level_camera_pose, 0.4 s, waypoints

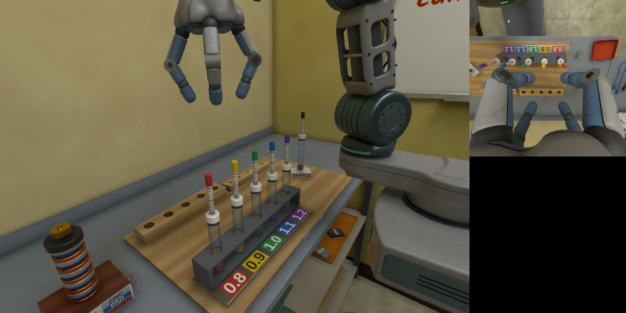R -36 42 432, 0 100 0, -100 0 -8, 70, tips 0 -44 157, 44 0 157, 0 44 157, -44 0 158. Base. Camera 424, -2 36 93, 100 6 0
R491511358500600500400500492070t500500500i500500500m500500500r500500500 B500500500

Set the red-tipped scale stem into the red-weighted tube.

done
